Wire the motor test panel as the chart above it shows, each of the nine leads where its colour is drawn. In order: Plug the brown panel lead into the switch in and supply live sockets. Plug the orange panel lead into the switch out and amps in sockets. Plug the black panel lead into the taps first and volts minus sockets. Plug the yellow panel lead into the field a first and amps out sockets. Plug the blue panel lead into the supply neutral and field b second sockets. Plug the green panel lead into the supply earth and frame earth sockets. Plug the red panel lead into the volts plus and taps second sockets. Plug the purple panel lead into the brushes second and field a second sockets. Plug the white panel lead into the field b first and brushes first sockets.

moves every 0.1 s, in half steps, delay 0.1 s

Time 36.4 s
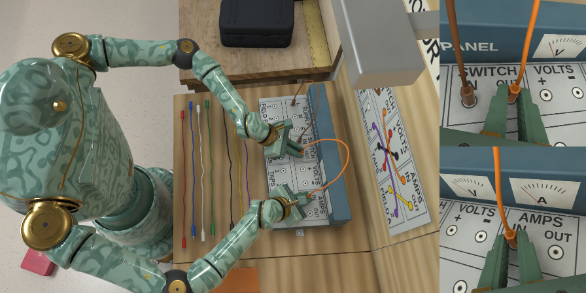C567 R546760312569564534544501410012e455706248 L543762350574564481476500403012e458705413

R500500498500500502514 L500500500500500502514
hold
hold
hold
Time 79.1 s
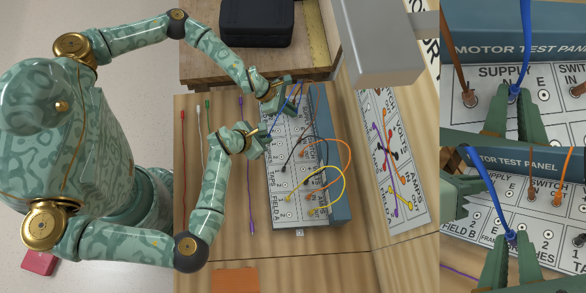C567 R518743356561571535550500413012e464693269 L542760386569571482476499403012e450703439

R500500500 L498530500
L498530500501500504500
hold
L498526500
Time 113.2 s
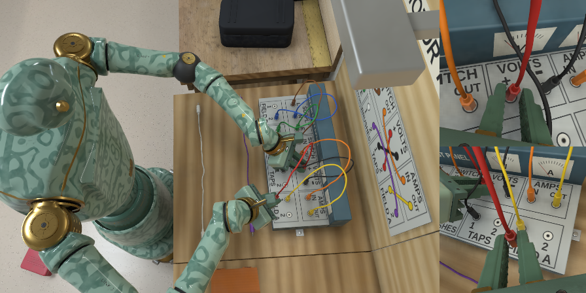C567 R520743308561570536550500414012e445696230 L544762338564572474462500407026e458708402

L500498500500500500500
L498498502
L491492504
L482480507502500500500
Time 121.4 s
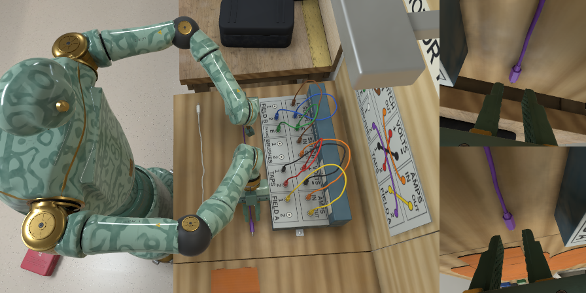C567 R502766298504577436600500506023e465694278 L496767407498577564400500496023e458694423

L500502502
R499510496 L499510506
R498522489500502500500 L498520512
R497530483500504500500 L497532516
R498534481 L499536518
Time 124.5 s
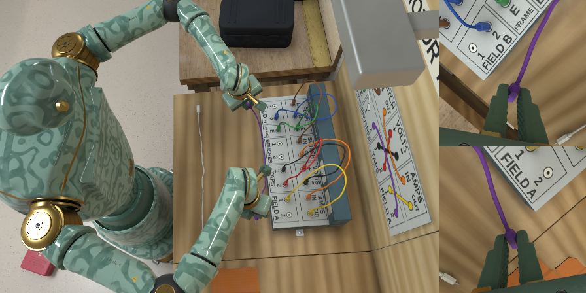C567 R506744297522597490586476455012e455683243 L504742385521597512418524448012e452681438

R519472498528520483500 L525496446471482480500
R523482498528520483500 L525504444473484481500
R527494499530518483500 L525508446473484481500
R529504499530518481500 L527510444472482478500
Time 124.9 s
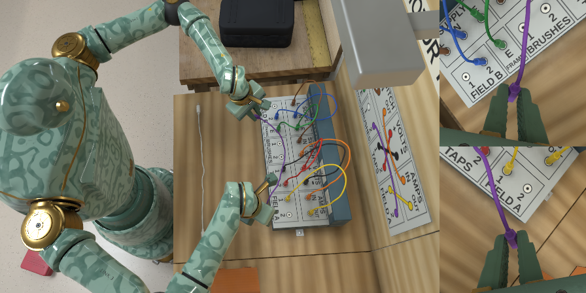C567 R511740297534594507575478438012e450685235 L510742373534594496429523433012e453686436

R529508497528518481500 L527512444471482480500
R531508498528518481500 L525510444471482480500
R531508498530518483500 L525510446472482478500
R529510499530518483500 L526512448472482478500
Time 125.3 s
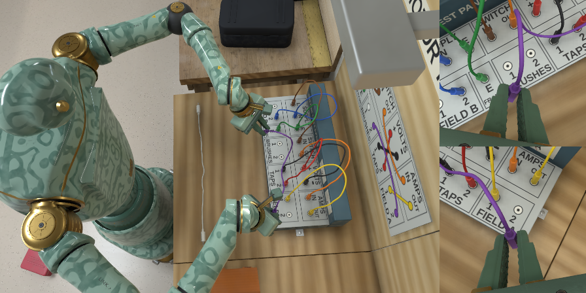C567 R518742297548585521563484424012e445692230 L516745361550585483443517420012e454693433

R531514500528518483500 L528514450471482480500
R534522504528518483500 L530522459473484481500
R535528509528518483500 L534530472475484481500
R533532510523516484500 L532534482477486483500
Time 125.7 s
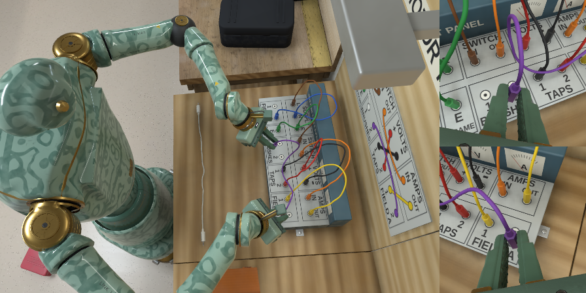C567 R526747297561573531550494414012e443700228 L523749352564573474456507410012e454703429

R526532511519512487500 L529532487480488486500
R517522509514508492500 L520524494488492489500
R509512506507506495500 L509514498493496495500
L502504500498498498500
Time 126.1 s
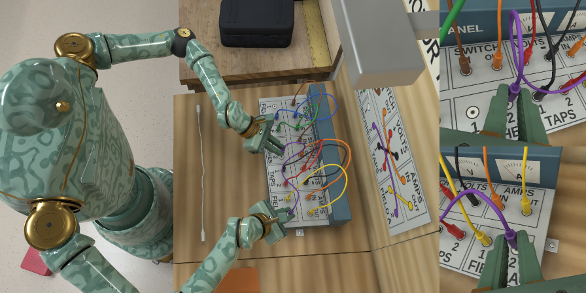C567 R530752299568565533544500410012e443706230 L528754350571565471462500407012e453710428

R500500502500500498500
hold
R498500500
hold
hold
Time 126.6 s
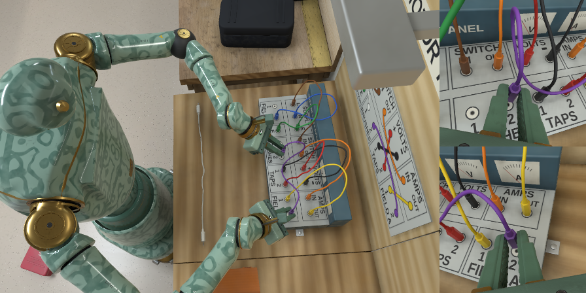C567 R530753299569564533544500410012e442706230 L528755350571564471462500407012e453711427

R500502500 L500502500
R500506500 L500504500
R498510502 L498508500
R498514502 L498510500
R498516502 L498512500
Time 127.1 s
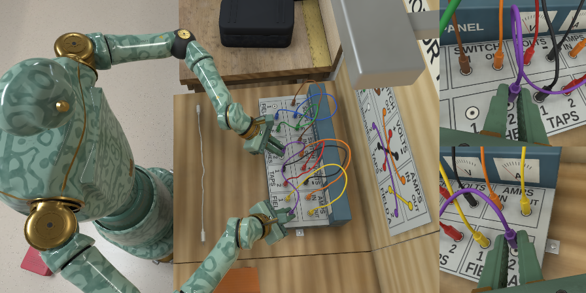C567 R530754299569564533544500410012e442708231 L528756350571565471462500407012e452712427

R498516502 L500516500
R498516500 L500518500
R498520500 L498522500
R498528498500500502500 L498530500
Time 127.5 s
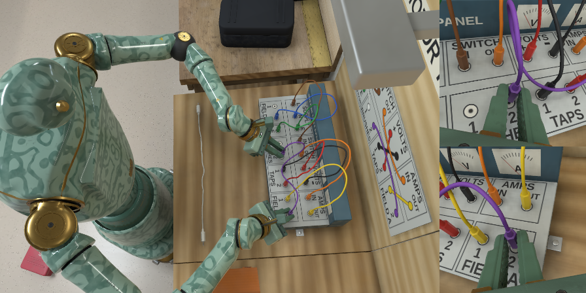C567 R530758300569564534544500410012e442710231 L528759350571564471462500407012e452714426

R498530498499500504500e505502505 L500532500501500504500
R498530498e505502507 L500530500
R498528498497500506500 L500530500
R498526498
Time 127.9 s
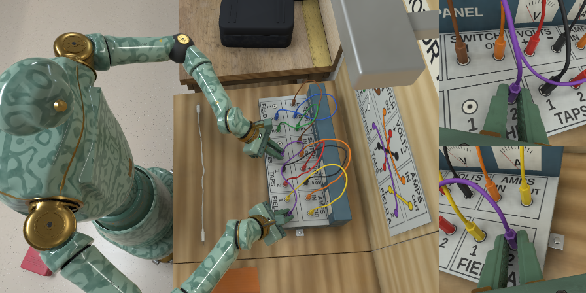C567 R530760300570563534544500410012e442710232 L527762350572563471462500407012e451715426

hold
hold
R498514498 L500514500
R498504498 L500504500
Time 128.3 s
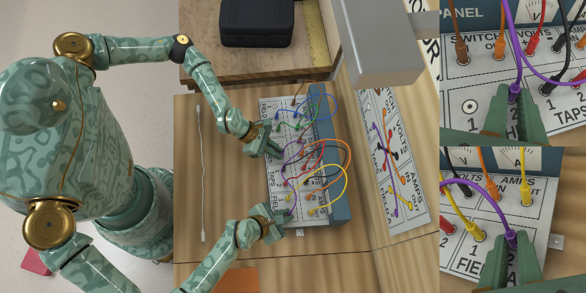C567 R530760300570563534544499410012e442710232 L527762350572563471463500407012e451715426

R498502498 L500502498
R498500498499500504514 L500502498502500502514
hold
hold
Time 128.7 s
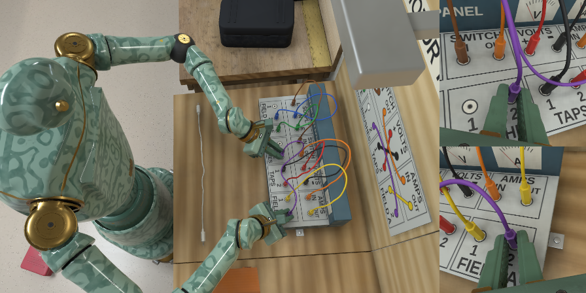C567 R530761300568565534544500410026e442710232 L527762350571565472462500407025e452715426

hold
R498498500 L498496502
R491492496498500502500 L491490504
R482484490496500501500 L482484509502500502500
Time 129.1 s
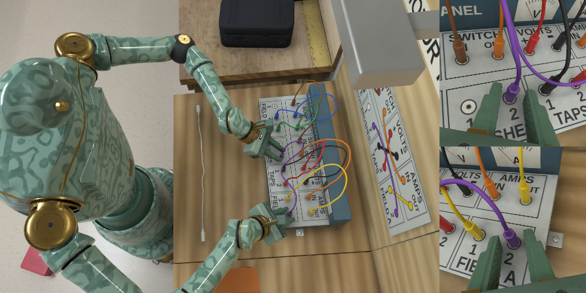C567 R530760300568565533544500410026e442709231 L527762350570565472462500407026e452714426

R467470483493496503500 L465470514505504505500
R455460479491494506500 L451460519511506508500e501462535
R447458478484490511500 L444458524518510512500
R443462479477486514500 L440464527524514515500
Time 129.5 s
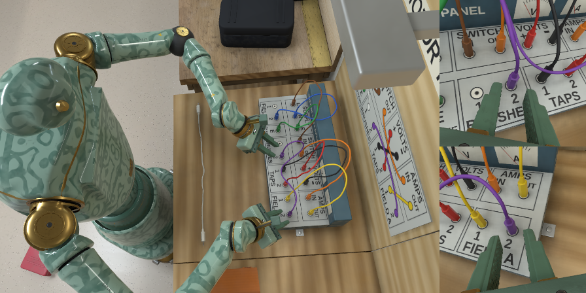C567 R522754296565570531547496412026e438702225 L519755353567570473459504409026e452707433

R443476487472484517500 L441478531527516519500
R446492494470482519500 L445492534528518522500
R449500500470482519500 L446502534528518522500
R449506502470482519500 L448506537529518520500
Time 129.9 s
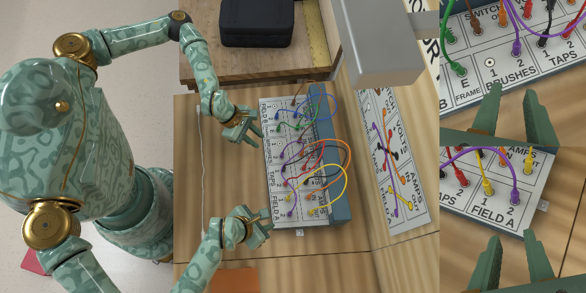C567 R510749293552582522558485420026e439696224 L507751360553583481447515416026e451698438

R449506502470482521500 L448506539529516520500
R449506502470482521500 L448508539530516522500
R451506503470482519500 L448508537530518522500
R451506503470482519500 L448508539531518520500
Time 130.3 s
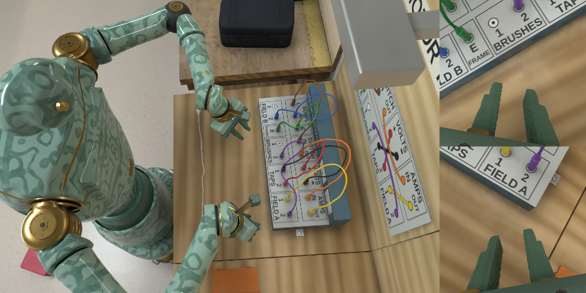C567 R499751293538592509571478433026e443692227 L496752368538592494434522428026e451692439

R451506503470482519500e529472530 L448506539529518520500
R451504501470482519500 L450506539528516522500
R451504501470482519500 L449506541530516522500
R451504501470482519500 L448504539531518520500
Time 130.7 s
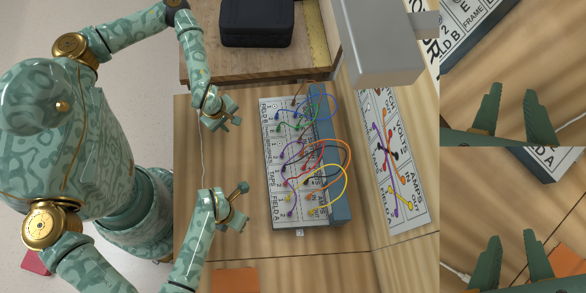C567 R489752294525597492582475449026e448687233 L485754377524597510422525443026e452687439

R451502501470482521500 L448502539531518520500
R451502501470484519500 L448502539530518522500
R451502499470484519500 L449502541528516522500
R451502499470482519497 L449502541529516520497
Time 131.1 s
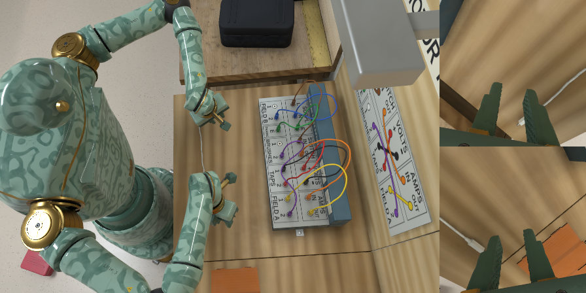C567 R478753294514595472591477466026e455682243 L474754385512595528412523460026e452682437

R451500501470482519500 L450502539531518520500
R453500501470484519500 L452502540531518520500
R455504500470484519500 L454504538529516520500
R462508499472484517500 L457510534529516520500
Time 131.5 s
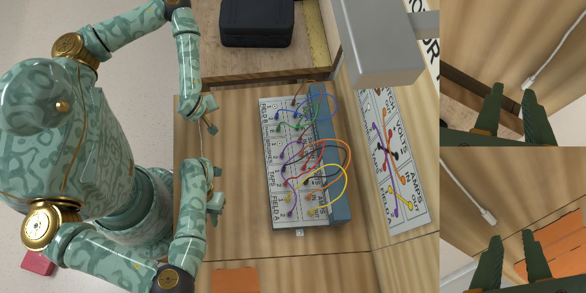C567 R468753294506588452597484483023e460677255 L463755394504588547404517476023e454678433

R470522498474484517500 L468522526529516520500
R480536498475484515500 L480534517525514517500
R491544496477486514500 L490544510521512516500
R496544497481488513500e510544541 L497546506520512514500
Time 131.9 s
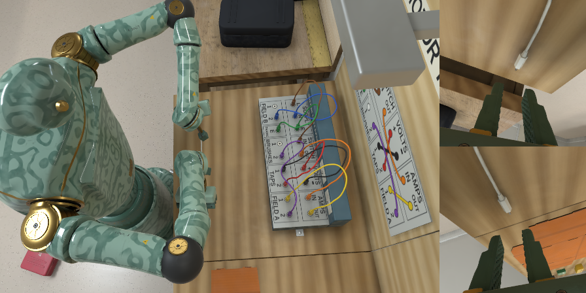C567 R463759293503577436600494497023e464681268 L457761399498577564401506490023e457682425

R498536498486492510500 L498536502515508509500
R498522498493496505500 L498522500507504505500
R498508500498498502500 L500508502504502503500
hold
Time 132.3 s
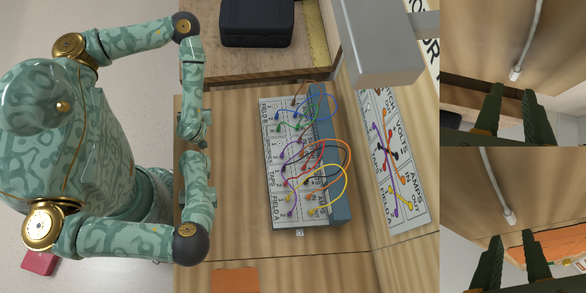C567 R463766293501571429600500502023e465686272 L457768399497571571400500495023e459687419

hold
hold
R499510494 L499510506
R498522487500498500500 L497522514
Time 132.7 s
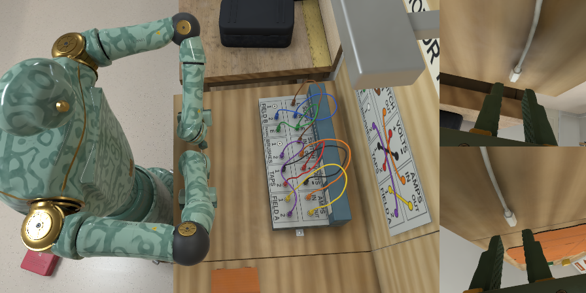C567 R463767292501571429600500502023e465687272 L457768400497570571400500495023e459687420

R499532482 L499532518
R500534480 L498532520e492534523
R499526484 L497526516
R498516491 L498516510
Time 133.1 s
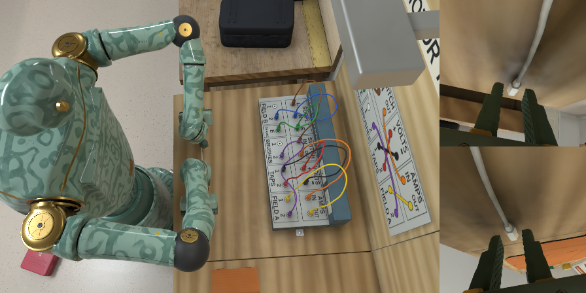C567 R463773288502571429600501503023e464693269 L457775404497570571400500495023e457694424

R499508496
hold
hold
R500498502500498500477 L500500502500500500477
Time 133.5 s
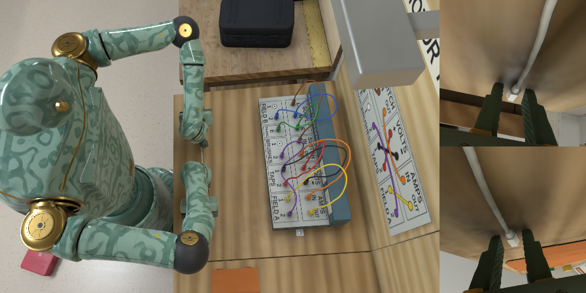C567 R463775288502571429600501503023e464694268 L456776404497570571400500495023e457694424

hold
hold
hold
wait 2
R499488504505504497500 L499488496494498497500
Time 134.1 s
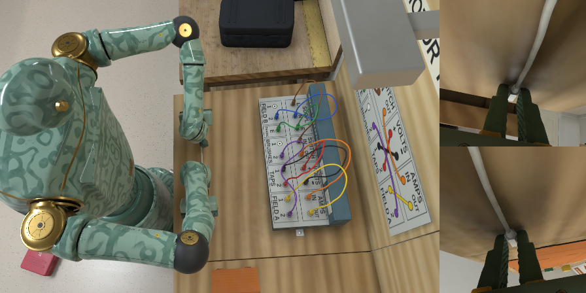C567 R463774288503571429600501504012e464693268 L456776405497570571400500495012e457694424

R498474508509508494500 L500474492491496494500
R500454512514512489500e497464475 L500456488486492489500
R502440521519516485500e494456466 L501442484482486486500
R513436529523518484500e493450474 L509436483478484486500
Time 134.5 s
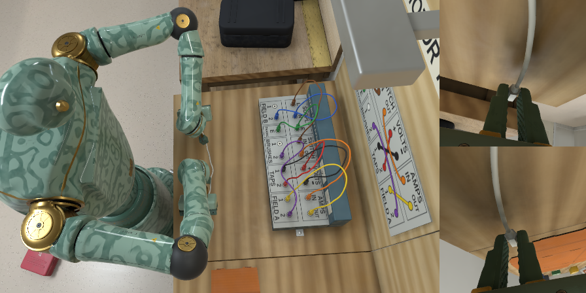C567 R463765291503578438600492495012e463686263 L457767402498578563401507489012e456686429

R523440537526518483500e492454478 L519438485477484483500
R534446547526520483500e493466484 L530444492475484483500
R543454551526520483500 L542452496473484483500
R549456554526520481500 L549456499473482481500
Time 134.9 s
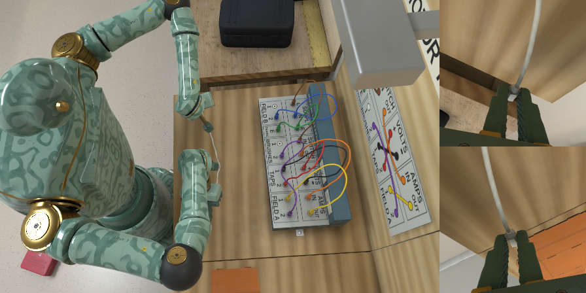C567 R470753301506588453596482478012e462678260 L463755400502588547405516474012e451679440

R550456557526520481500 L549458501473482481500
R550456557528520481500 L551456500473482481500
R550458557528520481500 L551456500473482481500
R553464555526520481500 L551460500473484481500
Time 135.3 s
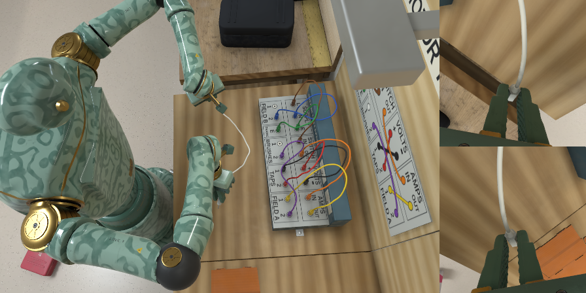C567 R481744313513595471588475459012e461674260 L475745400510595529412522457012e444677450

R552470559526520481500 L553466500473482481500
R551484561528520479500 L555478500473482481500
R553498561528520479500 L557492501473482481500
R553506561526518481500 L559502499473484481500
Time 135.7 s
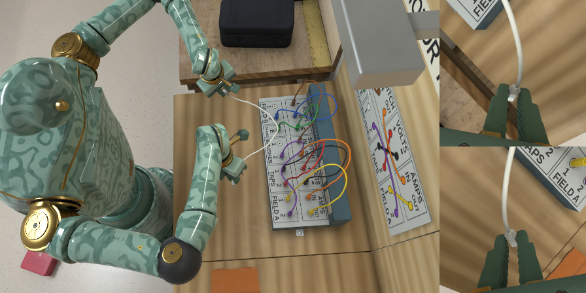C567 R493740326524596487576473441012e463676264 L487741400521597511423524441012e440680456

R553506561526518481500 L559508499473484481500
R553508563528520479500 L559510501473482481500
R553508561528520479500 L559510499472482478500
R553508561528520481500 L559510499472482478500
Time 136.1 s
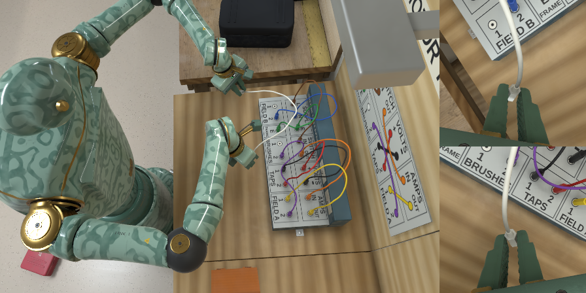C567 R505742340537593502562477425012e464682270 L501743400535594496435521427012e437687459

R553506561528520481500 L559510501473482481500
R551508561527520479500 L559510501473482481500
R552510559527518479500 L559512499473484481500
R550516548528518481500 L554520496473484481500
